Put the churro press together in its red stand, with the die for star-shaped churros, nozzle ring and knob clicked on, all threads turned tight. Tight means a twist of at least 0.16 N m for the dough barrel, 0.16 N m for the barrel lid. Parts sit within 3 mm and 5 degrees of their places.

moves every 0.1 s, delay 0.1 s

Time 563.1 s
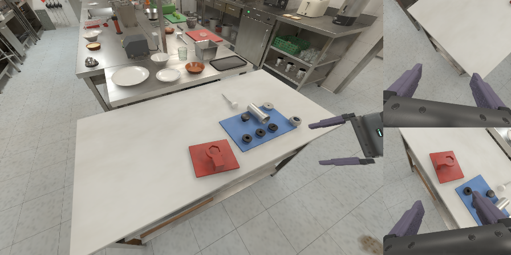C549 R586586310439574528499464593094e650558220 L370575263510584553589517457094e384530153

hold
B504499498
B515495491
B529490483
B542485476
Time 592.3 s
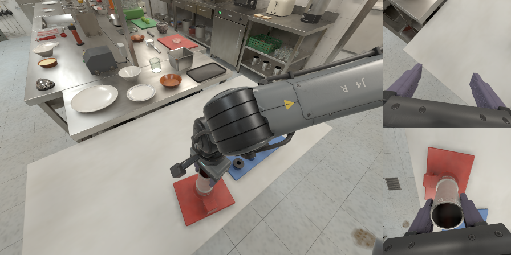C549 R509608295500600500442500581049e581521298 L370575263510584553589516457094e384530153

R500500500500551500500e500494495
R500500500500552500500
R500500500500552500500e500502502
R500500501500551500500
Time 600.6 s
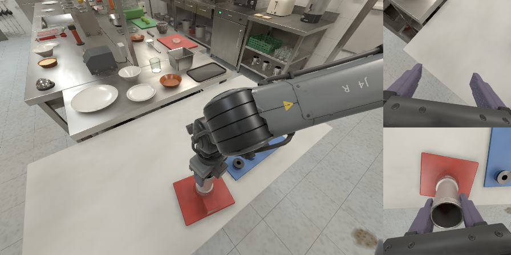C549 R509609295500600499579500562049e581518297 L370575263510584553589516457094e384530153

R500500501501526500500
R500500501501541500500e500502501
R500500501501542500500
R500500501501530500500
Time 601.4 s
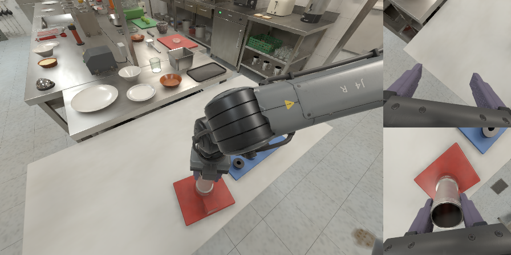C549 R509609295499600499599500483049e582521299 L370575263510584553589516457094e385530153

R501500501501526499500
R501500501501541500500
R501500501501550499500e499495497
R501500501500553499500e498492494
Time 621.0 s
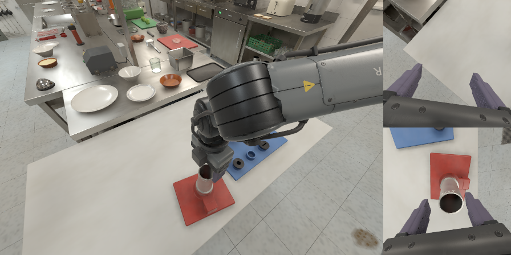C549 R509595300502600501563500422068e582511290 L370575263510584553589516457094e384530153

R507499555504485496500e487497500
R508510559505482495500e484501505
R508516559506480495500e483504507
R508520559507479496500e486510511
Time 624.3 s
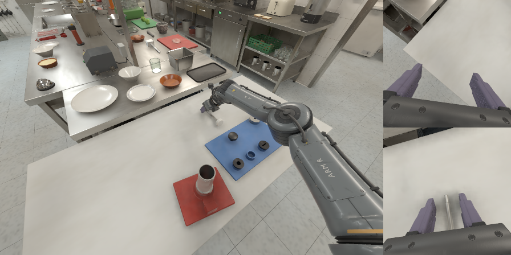C549 R518650417473584546586500551046e563571316 L370575263510584553589516457094e384530153

R500500500500500500460
R500500500500500500460
R500500500500500500460
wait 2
R500500500500500500462
hold
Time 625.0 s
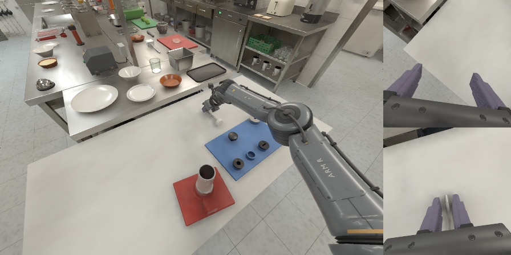C549 R518650417473584546586500551009e563571316 L370575263510584553589516457094e384530153

hold
R500498499
R499487495502498501500
R499474488504497503500
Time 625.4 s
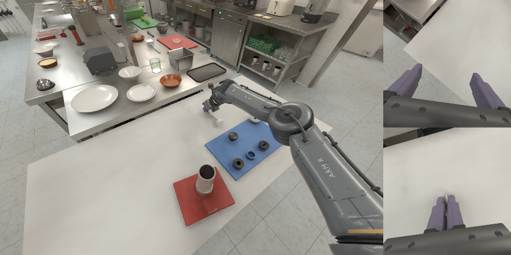C549 R518648416472584547586500552009e567569316 L370575263510584553589517457094e385530153

R499466478506495504500e554477494
R497464469508493506500e561482489
R495462462510491508500e564488483
R494462459511489509500e561492478
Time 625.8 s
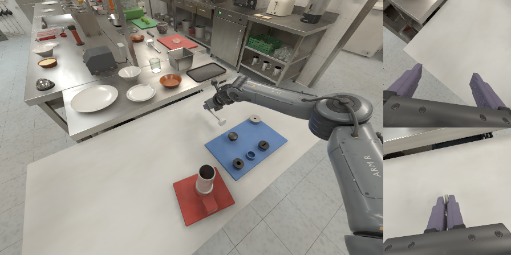C549 R516632403460574554580500559009e593561311 L370575263510584553589516457094e384530153

R494462458512488511500
R494461457513487513500
R494462456514486514500
R493461456514486516500
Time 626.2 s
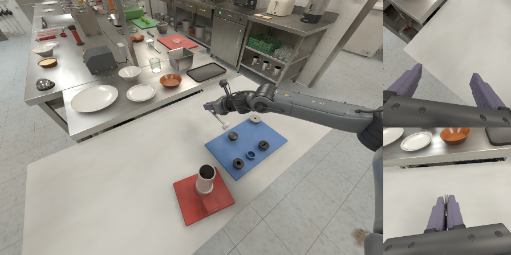C549 R514615384438553558568500573009e616562299 L370575263510584553589516457094e384530153

R493462456513486517500
R494461455513485518500
R495461453513484519500
R495462452512484520500
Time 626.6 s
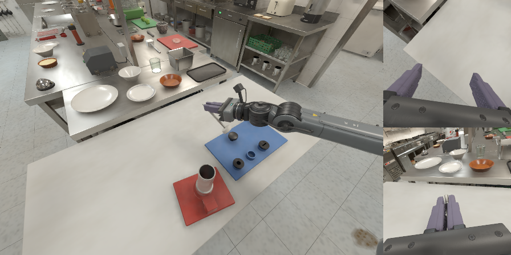C549 R512598364416522549551500586009e631568286 L370575263510584553589516457094e384530153

R495462453510485521500
R496462453509485521500
R497463452508485521500
R498463451507485521500
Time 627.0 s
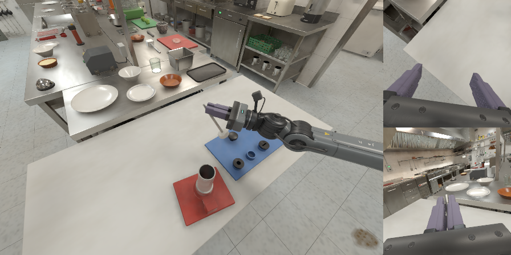C549 R510581343406488531531501595009e637572278 L370575263510584553589516457094e384530153

R498465450506485520500
R498466450505486520500
R499467450503487519500
R499469449502488518500
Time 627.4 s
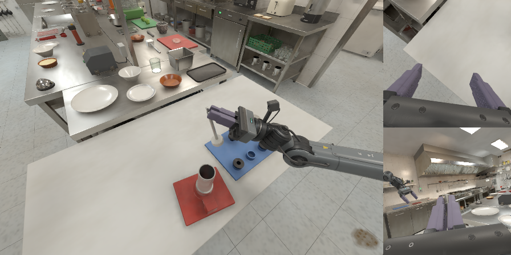C549 R510565320409459510511500599009e637573278 L370575263510584553589516457094e384530153

R499473451502489516500
R499479454501491513500e494499510
R499490461500493510500
R499500470500495508500
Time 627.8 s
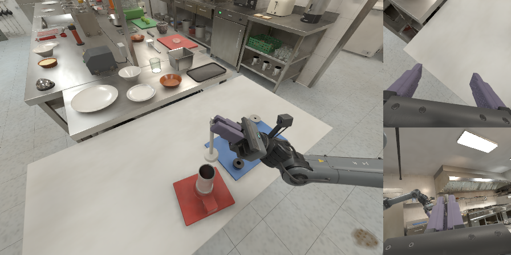C549 R509556300419441498498500600009e635573281 L370575263510584553589516457094e384530153

R500508481500496505500
R500510491500497503500
R500507497
hold
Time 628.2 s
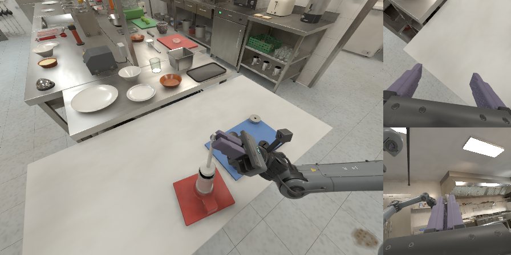C549 R510559295423437495494500600009e632575284 L370575263510584553589516457094e384530153

hold
R499507500
R498514500
R499519500
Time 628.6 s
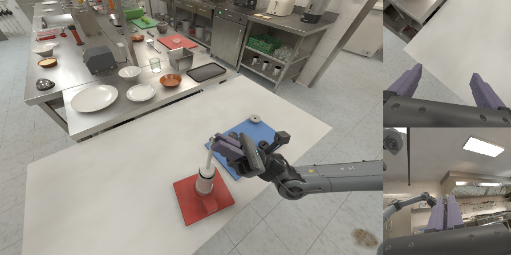C549 R509563295422437495493500600009e631575285 L370575263510584553589516457094e384530153

R500523500e495509505
R500534500
R499543500
R499542500e488521509
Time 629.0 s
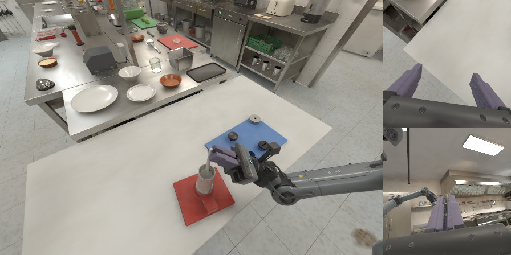C549 R509575295422437495494500600009e629579287 L370575263510584553589516457094e384530153

R499536500e490519507
R500526500e490512507
R499516501
R499508500
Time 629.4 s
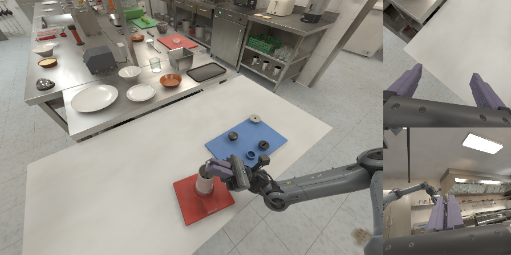C549 R509590295422437495493500600009e623587292 L370575263510584553589516457094e384530153

hold
R500501500
R500501500500500500500
R500501500500500500540
R500501500500500500540
R499501500500500500540
R499501500500500500540
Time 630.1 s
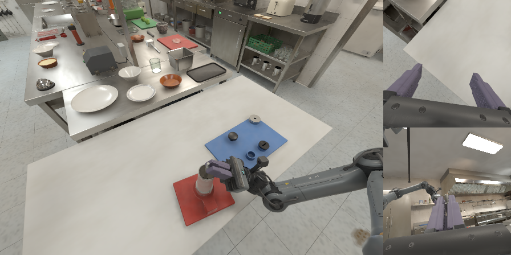C549 R509590295423437495494500600009e623588292 L370576263510584553589516457094e384530153

R500501500500500500540
R500500500500500500540
R500500500500500500540
R500500500500500500529
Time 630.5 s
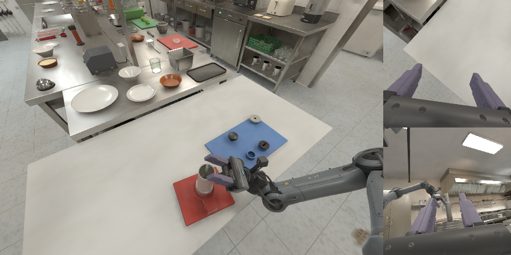C549 R509591295422437495494500600060e623588292 L370575263510584553589516457094e384530153

hold
hold
R502501500
R511509501500501499500e509502491
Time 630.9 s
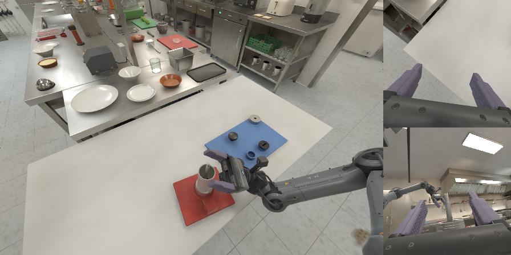C549 R509591295423437495493500600082e623588292 L370575263510584553589516457094e384530153

R522518504500502498500e516501485
R533524514500507493500
R539527525500512489500
R540526536499516485500
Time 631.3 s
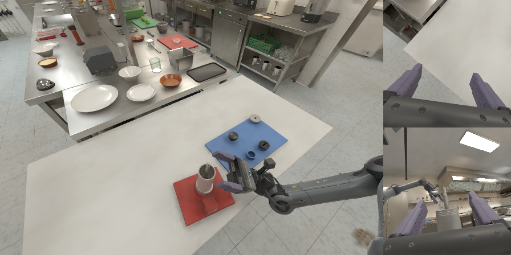C549 R520599300418443501502500600082e633585282 L370575263510584553589517457094e384530153

R537523543498518483500
R535520547496520481500
R535519550494522480500
R535518552492524479500
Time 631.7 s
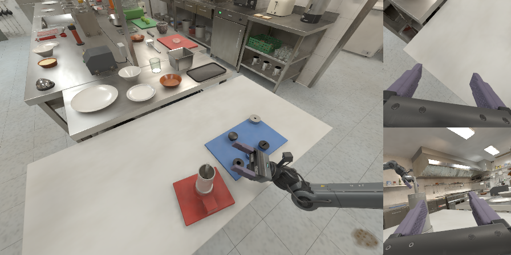C549 R536609319410468528530501596082e643574267 L370575263510584553589516457094e384530153

R535518553490525479500
R536518553487526480500e511486471
R536517553485526480500
R536516552483526482500
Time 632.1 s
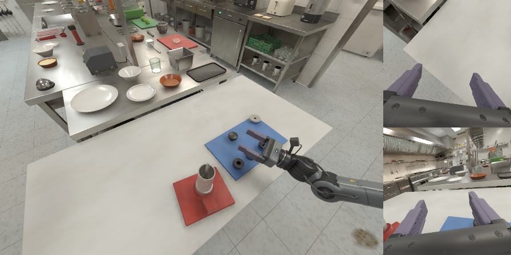C549 R552617342422502563563501578082e648568255 L370575263510584553589516457094e384530153

R537517552482525484500
R536517551482524486500
R536516550481523488500
R535515549482522490500
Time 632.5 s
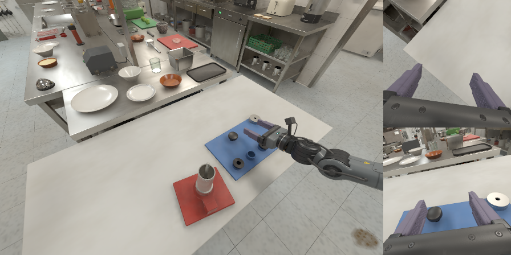C549 R567624362450532580585500553082e647567256 L370575263510584553589516457094e384530153

R534515548483520492500
R528516543486516495500
R522516536489512497500
R514515525492509498500
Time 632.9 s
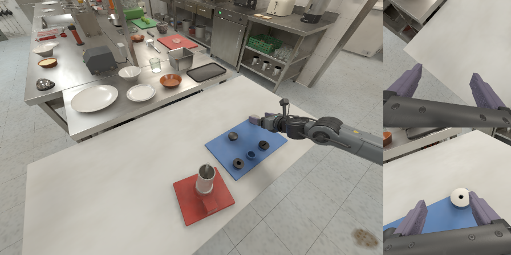C549 R583632385480558579597500525082e640571273 L370575263510584553589517457094e384530153

R507512515495505499500
R502508507
hold
hold
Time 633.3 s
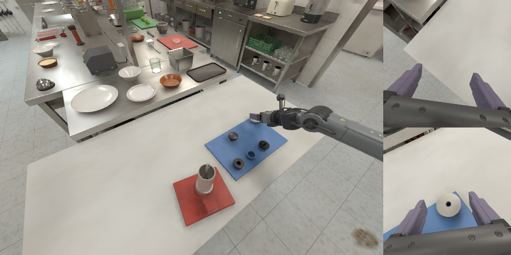C549 R586636391486563576598500519082e638573277 L370575263510584553589516457094e384530153

hold
R500500500500501500500
R500502501
R498512505
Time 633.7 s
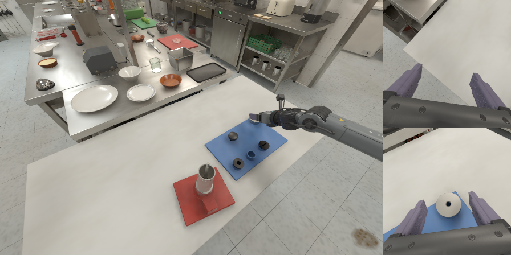C549 R586636391486563576598500518082e637573277 L370575263510584553589516457094e384530153

R498523509499500500500
R497523510
R498518508
R499510504
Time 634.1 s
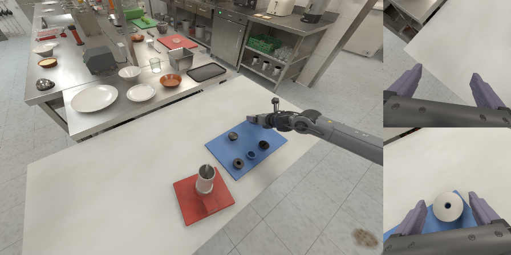C549 R585645395486564576598500518082e634576282 L370575263510584553589517457094e384530153

hold
hold
hold
R500500500499500500460
R500500500499500500460
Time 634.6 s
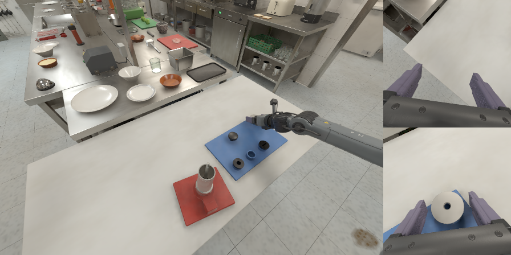C549 R585646395486564576598500518082e634576282 L370575263510584553589516457094e384530153

R500499500500500500460
hold
R500500500
hold
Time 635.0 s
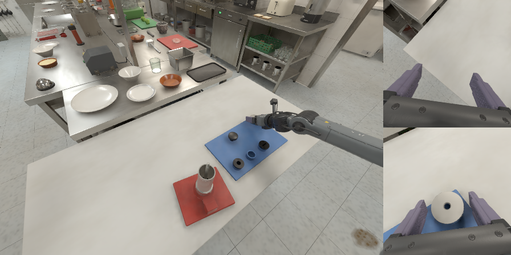C549 R585646395487564575598500518082e634576282 L370575263510584553589516457094e384530153

hold
R500500500500500500460
R500500500500500500460
R500500500500500500490
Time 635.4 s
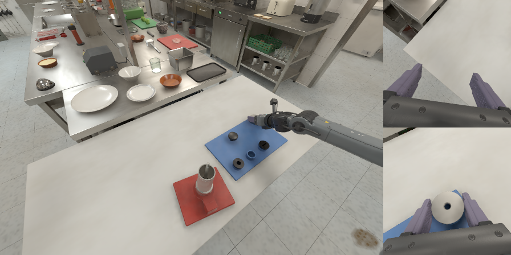C549 R585646395487564575598500518058e634576282 L370575263510584553589516457094e384530153

R497493496500499500490
R492480491500497500490
R485469483500494500500
R477465472500490500500
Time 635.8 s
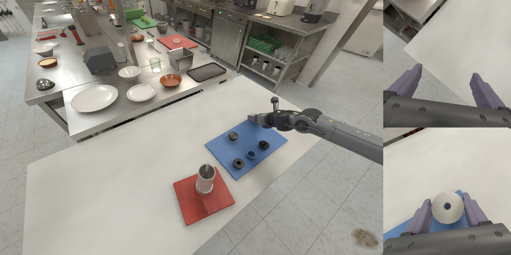C549 R582638391483564575597500522058e636574279 L370575263510584553589516457094e384530153

R471465465500487500500
R468466462500485500500
R467467462500483500500
R466467462500482501500
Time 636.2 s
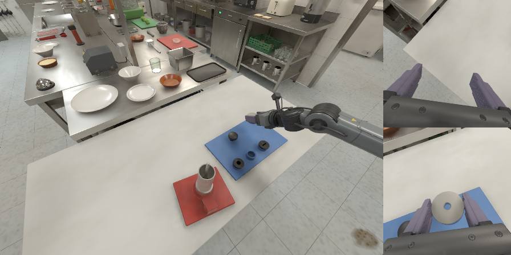C549 R568623375467564570590499543058e641570271 L370575263510584553589516457094e384530153

R466467461499481501500
R466468459499480500500e505499491
R466468459500479500500e503500494
R466469459500479500500e502500498
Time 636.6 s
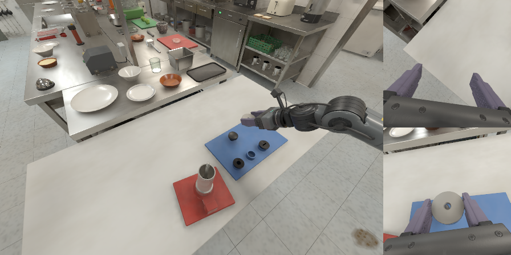C549 R553608357448564557574500567058e644568266 L370575263510584553589516457094e385529153

R466469459500479500500
R465470458500478501500
R466470457499478501500
R466470457499479500500
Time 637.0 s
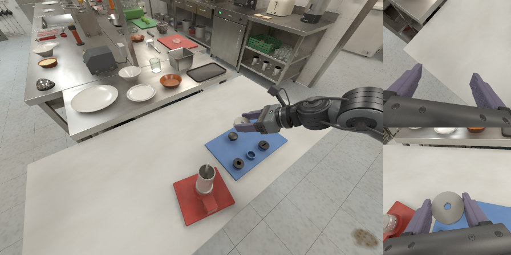C549 R539595338433564538549500587058e643568267 L370575263510584553589516457094e384530153

R466471457500479500500
R466471457500480500500
R466472456499481500500
R465474455500482500500
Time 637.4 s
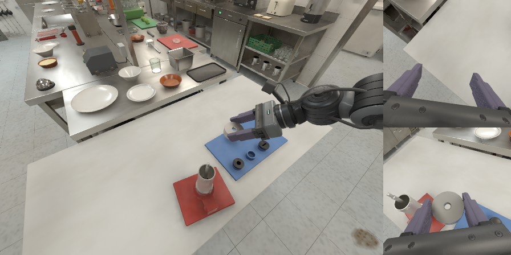C549 R524583319425564516521500598058e638566276 L370575263510584553589516457094e384530153

R466477456500484501500
R468481458499486501500
R472490463499488500500e484490519
R477500470500491500500e488495515
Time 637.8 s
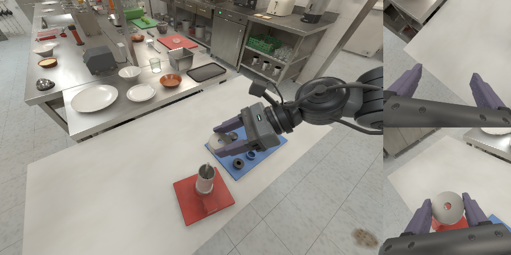C549 R510576301423564500500500600058e631562285 L370575263510584553589516457094e384530153

R485507480500494501500e494500507
R493512490
R497509496500498500500
R499505499
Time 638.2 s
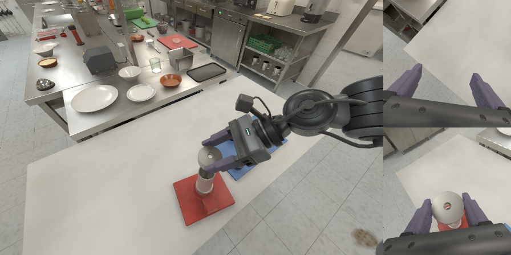C549 R506579295423564495494500600058e629563288 L370575263510584553589516457094e384530153

hold
hold
hold
R501507501
R501515501
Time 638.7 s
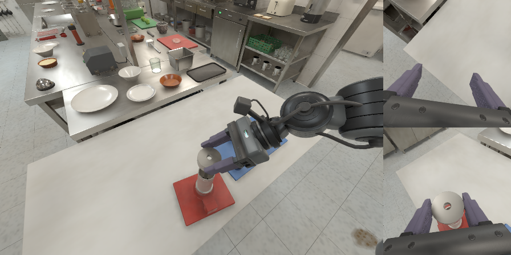C549 R506580295423564495494500600058e630563287 L370575263510584553589516457094e384530153

R501520500
R500523500
R500523500
R500521500
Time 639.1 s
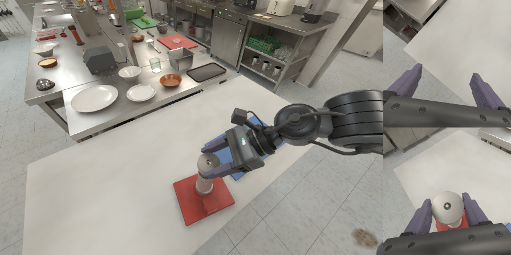C549 R506590295423564495493500600058e631566285 L370575263510584553589516457094e384530153

R501516500
R500510500
R500507500
R500507500
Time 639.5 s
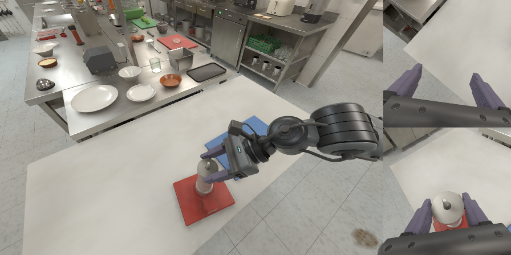C549 R506595295423563495493500600058e632567284 L370575263510584553589516457094e384530153

R501508500
hold
hold
hold
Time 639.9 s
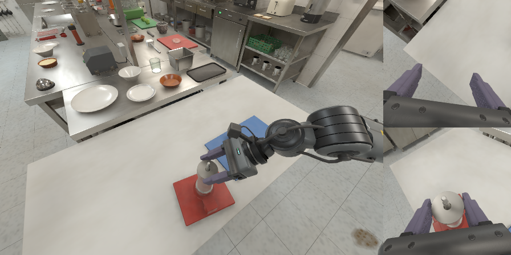C549 R506597295423564495494500600058e632568284 L370575263510584553589516457094e384530153

R500499501500500500518
hold
hold
hold
